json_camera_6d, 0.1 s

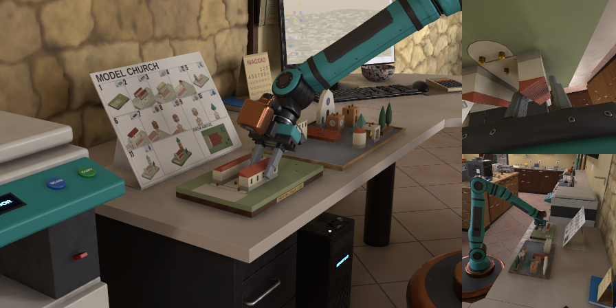R 68 40 1437, -38 88 -29, 81 17 -56, 35. Camera 535, -1 -95 -31
{"arm": {"position": [0.068, 0.040, 1.437], "rotation": [0.439, 0.449, 0.778, 0.815, 0.167, -0.555], "gripper": 0.035}}

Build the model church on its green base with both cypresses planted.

{"arm": {"position": [0.068, 0.033, 1.434], "rotation": [0.440, 0.450, 0.778, 0.814, 0.166, -0.556], "gripper": 0.035}}
